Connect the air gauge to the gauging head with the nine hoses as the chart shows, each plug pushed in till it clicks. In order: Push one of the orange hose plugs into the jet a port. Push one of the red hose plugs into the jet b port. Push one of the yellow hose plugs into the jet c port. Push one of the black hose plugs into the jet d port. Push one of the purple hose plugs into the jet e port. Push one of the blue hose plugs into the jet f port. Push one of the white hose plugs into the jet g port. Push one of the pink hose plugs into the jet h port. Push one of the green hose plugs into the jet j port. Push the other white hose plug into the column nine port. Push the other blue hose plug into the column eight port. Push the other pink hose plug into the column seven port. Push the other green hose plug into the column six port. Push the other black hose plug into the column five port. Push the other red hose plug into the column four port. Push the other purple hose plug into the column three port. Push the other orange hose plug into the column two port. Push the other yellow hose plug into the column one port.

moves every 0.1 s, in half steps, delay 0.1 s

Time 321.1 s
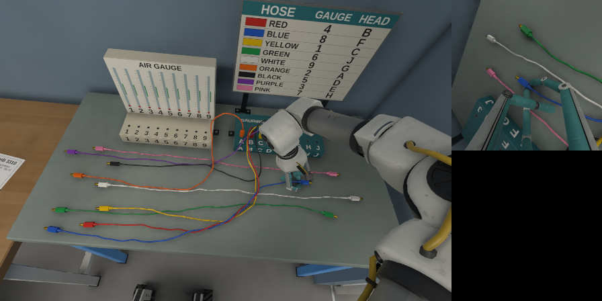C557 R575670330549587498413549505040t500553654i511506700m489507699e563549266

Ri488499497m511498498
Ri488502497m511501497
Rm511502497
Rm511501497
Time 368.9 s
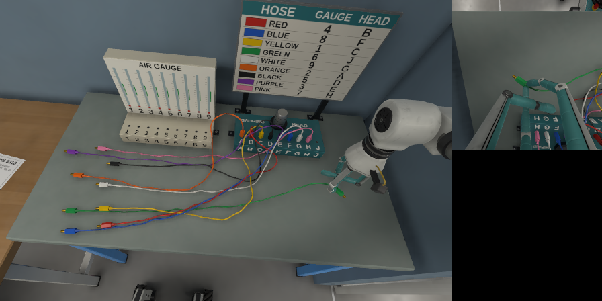C557 R591649317499600500417499556033t500553654i507502699m493502699e586552231

R518462568543538554500
R516474570547538553500
R514484571549538550500
R511496573552538547500
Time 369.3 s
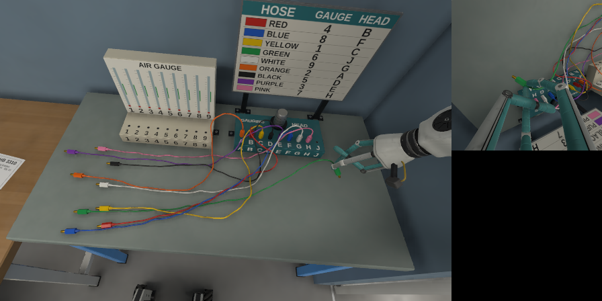C557 R593642331470591528439459568033t500553654i507502699m493502699e591563224

R507506576553538543500
R504516579555538541500
R500524578554538537500e510556481
R501532574548532530500e503540503
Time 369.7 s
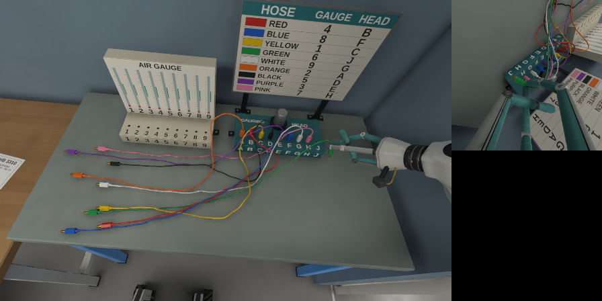C557 R594642348458567562469426560033t500554654i507501699m493502699e594575219

R499538566538526522500e495526522
R498538552523516511500e493516539
R494532538512510506500e491506543
R491518523e492500537
